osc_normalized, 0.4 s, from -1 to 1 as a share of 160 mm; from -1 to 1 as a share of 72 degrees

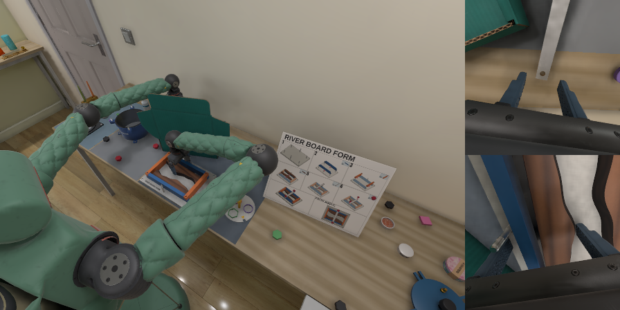R 669 -29 35, 0 0 -100, -98 20 0, 105. L 1058 207 81, 1 0 -100, 37 93 0, 52. Base. Camera 22 -593 1039, 61 25 -75, 36 -93 -1

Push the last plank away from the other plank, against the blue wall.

[0.056, -0.012, 0.004, 0.000, 0.000, 0.000, -0.91, 0.000, 0.000, 0.000, 0.000, 0.000, 0.000, 0.05, 0.000, 0.000, 0.000]
